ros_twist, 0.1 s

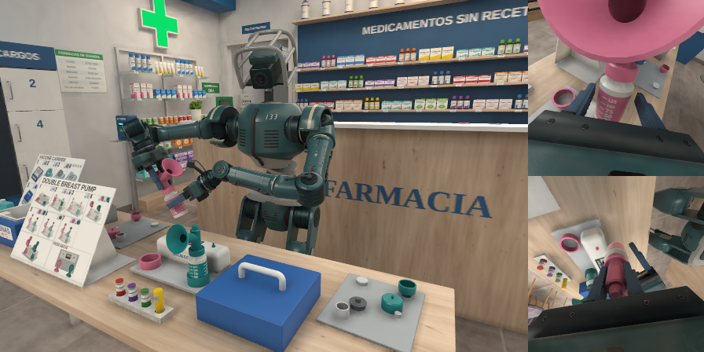R 421 -202 251, -15 39 -91, -99 -4 14, 27. L 405 -170 188, 34 -79 -52, -92 -39 0, 70. Base. Camera 1165 629 522, -84 -49 -23, -50 87 -2

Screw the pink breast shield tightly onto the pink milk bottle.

right_twist: {linear: {x: 0.000, y: 0.000, z: 0.000}, angular: {x: 0.00, y: 0.00, z: 0.00}}
right_gripper: {position: 0.001}
left_twist: {linear: {x: -0.029, y: 0.081, z: 0.041}, angular: {x: 0.00, y: 0.00, z: 0.00}}
left_gripper: {position: 0.070}
cmd_vel: {linear: {x: 0.000, y: 0.000}, angular: {z: 0.00}}
